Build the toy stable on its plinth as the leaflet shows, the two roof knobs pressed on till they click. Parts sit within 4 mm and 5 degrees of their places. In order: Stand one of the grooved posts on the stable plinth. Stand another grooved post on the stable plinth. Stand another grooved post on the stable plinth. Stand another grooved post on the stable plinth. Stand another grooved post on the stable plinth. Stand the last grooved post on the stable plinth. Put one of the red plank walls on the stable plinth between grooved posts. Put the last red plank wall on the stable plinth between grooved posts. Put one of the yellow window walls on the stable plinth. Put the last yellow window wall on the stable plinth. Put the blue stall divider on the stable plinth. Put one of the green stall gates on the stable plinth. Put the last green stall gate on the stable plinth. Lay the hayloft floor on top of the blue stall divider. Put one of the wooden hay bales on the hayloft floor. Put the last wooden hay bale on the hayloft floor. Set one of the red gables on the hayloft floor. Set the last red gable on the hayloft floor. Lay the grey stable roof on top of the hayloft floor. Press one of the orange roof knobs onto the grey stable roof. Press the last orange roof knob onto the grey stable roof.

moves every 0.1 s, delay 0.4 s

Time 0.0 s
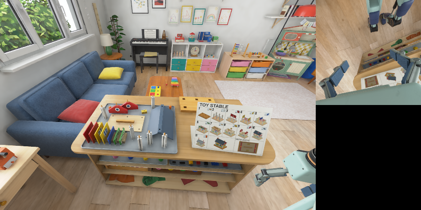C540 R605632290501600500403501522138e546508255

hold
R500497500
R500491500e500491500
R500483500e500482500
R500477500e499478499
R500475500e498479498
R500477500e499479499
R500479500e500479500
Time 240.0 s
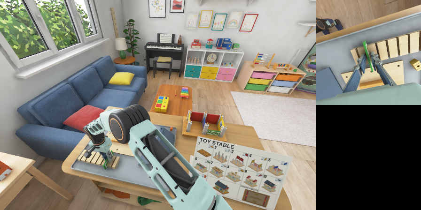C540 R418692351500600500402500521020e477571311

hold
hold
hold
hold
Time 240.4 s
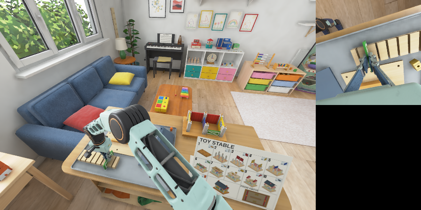C540 R418692351500600500402500521005e477571311

R500493500
R501484500
R504472501500501500500
R509464503500503500500
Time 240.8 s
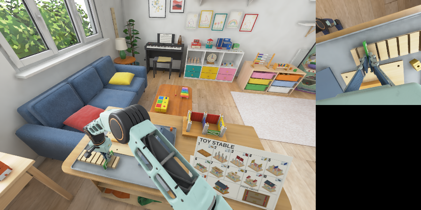C540 R418692351500600500402500521004e477571311

R520462509500506500500
R533467513499510499500
R542475516499513499500
R546483516499514500500
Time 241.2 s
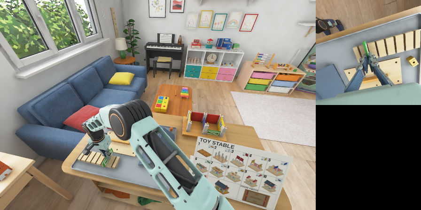C540 R419683351500600501403500522004e478566310

R549488518500514500500
R549489519500514500500
R549490518499514499500
R549490518499515499500
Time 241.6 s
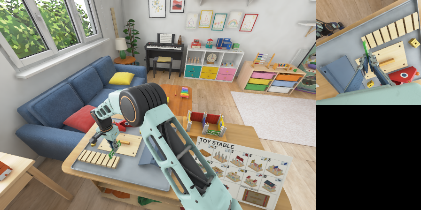C540 R434671357500600500407500538004e488552310

R550490519500515499500
R549490518500515500500
R550489519500515500500
R550490518500514499500e525493503
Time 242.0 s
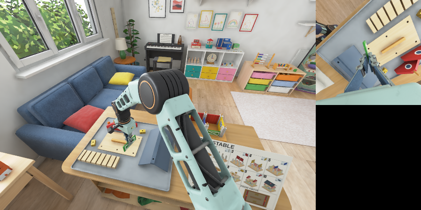C540 R456666365500600500418500557004e499544311

R549490518500514499500
R549490519500515499500
R549490519500515500500
R550490518500514500500
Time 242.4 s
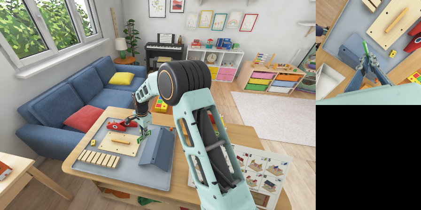C540 R478661373499600500433499574004e510539312

R550490518500514499500
R549490519500515499500
R549490519500515500500
R550490519500515500500
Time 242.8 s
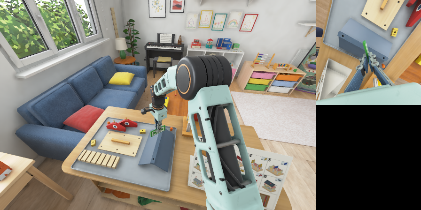C540 R500657381500600500451500587004e520536313

R550490518500514500500
R549491518500514499500
R548490518500514499500
R549490519501515500500
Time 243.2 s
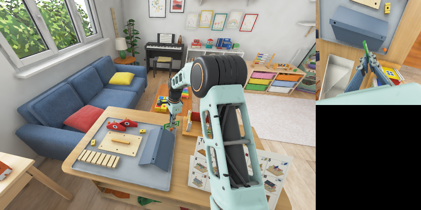C540 R524652390500600500474500597004e530537315

R549491519501515500500
R549493518500514499500
R547499517500513499500
R542507516501512500500
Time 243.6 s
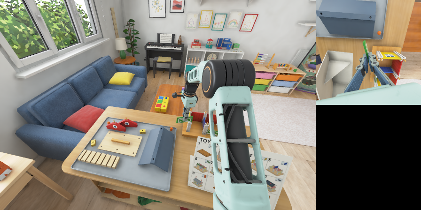C540 R543648397500600499493501600004e536540318

R529517511501509500500
R515522506
R505519502501502499500
R500512500
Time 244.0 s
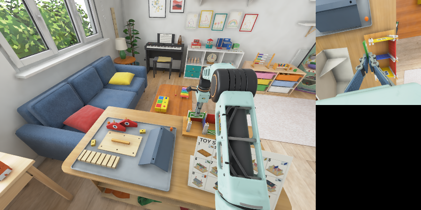C540 R564646405500600499514501599004e545548323

R499506500
hold
hold
hold
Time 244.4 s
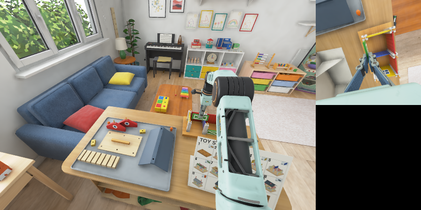C540 R571654407500600500521500598004e549555327

hold
R500501499
R500502499
R500503499500499500500
R500504499
R500505500
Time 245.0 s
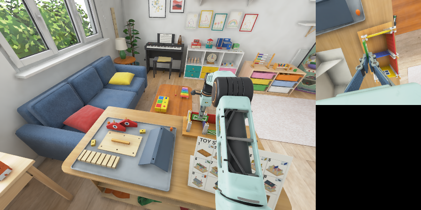C540 R570655407500600500521500598004e549556327

R500505500
R500505500
R500505500
R500505500
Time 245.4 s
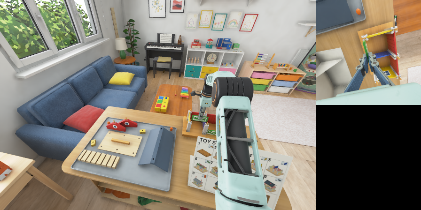C540 R570656406500600500520500598004e549556327

R500505500
R500505500
R500505500
R500505500
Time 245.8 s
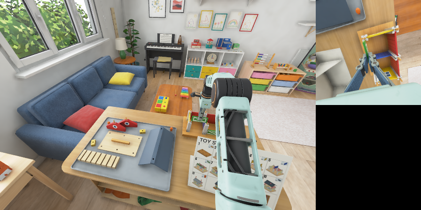C540 R570659407500600500520500598004e549557328

R500505500
R500504500
R500504500
R500505500
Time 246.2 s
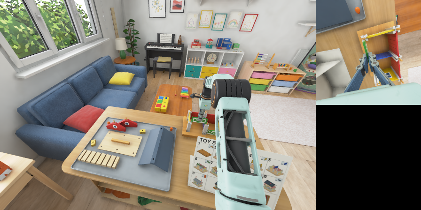C540 R570661406500600500520500598004e549558328

R500505500
R500503500
hold
hold
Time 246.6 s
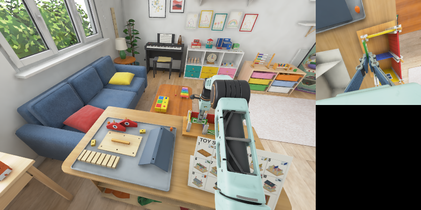C540 R570663407500600500520500598004e549559328

R500506500
R500513500
R500520500
R500523500
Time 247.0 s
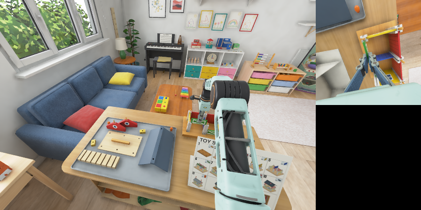C540 R570664406500600500520500598004e549559329

R500524500
R500525500
R500524500
R500523500
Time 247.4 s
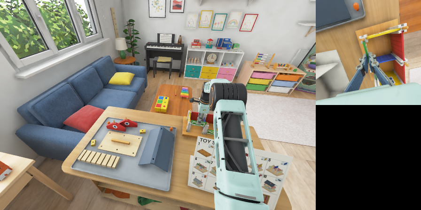C540 R570671406500600500520500598004e550562330

R500519499
R500514500
R500510500
R500507500
